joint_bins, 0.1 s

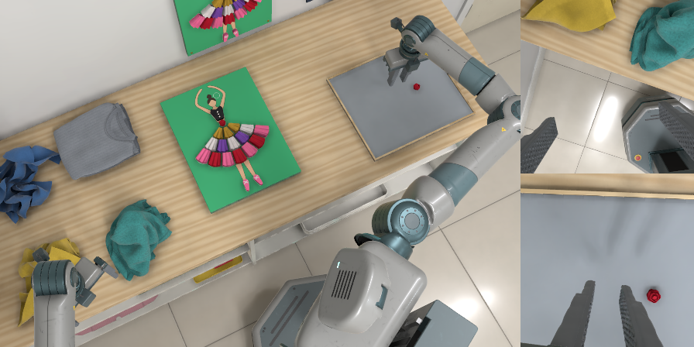R joints 107 107 -104 100 -94 93 27, 315 -729 880, 1 1 -100, -56 -83 -1, 32. L joints 122 52 -104 102 -68 98 -130, 560 322 1104, 0 0 -100, 0 -100 0, 128. Torso joints 644. Base. Camera 118 228 2479, 21 -27 -94, -81 -59 -1

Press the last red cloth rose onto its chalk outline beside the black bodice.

126 132 128 121 128 125 118 63 128 128 128 128 128 128 128 255 128 128 128 128
